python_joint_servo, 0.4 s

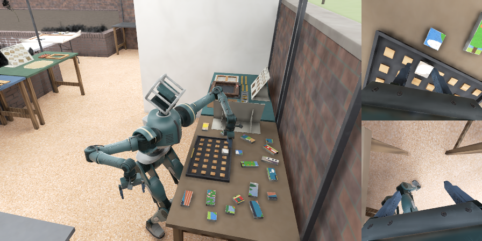R joints 90 122 -79 130 -82 99 -141, 197 -476 918, -1 1 -100, -50 -87 0, 110. L joints -41 119 38 118 105 -74 -97, 393 308 905, 2 1 -100, 63 -78 1, 54. Torso joints 301. Base. Camera 1043 -1102 1983, -53 68 -50, 79 61 -1
right.servo_j([1.565, 2.127, -1.378, 2.269, -1.437, 1.720, -2.467])
right.gripper.move(0.110)
left.servo_j([-0.713, 2.073, 0.665, 2.059, 1.829, -1.294, -1.685])
left.gripper.move(0.054)
torso.move(0.301)
base.move(0.000, 0.000, 0.000)

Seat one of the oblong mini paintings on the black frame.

right.servo_j([1.565, 2.127, -1.375, 2.269, -1.435, 1.723, -2.466])
left.servo_j([-0.657, 2.014, 0.564, 1.875, 1.778, -1.374, -1.169])
left.gripper.move(0.070)
torso.move(0.300)
